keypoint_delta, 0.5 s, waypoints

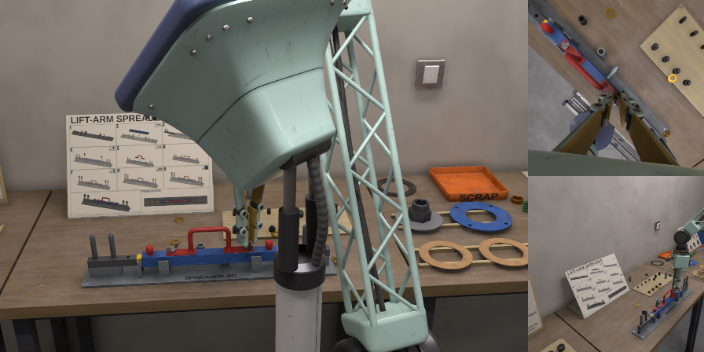R -44 771 1313, -6 100 -1, 74 5 67, 16. Base. Camera 869, 0 42 91, 100 0 0

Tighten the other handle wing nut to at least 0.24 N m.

R492501500513501522516498479 B500500500
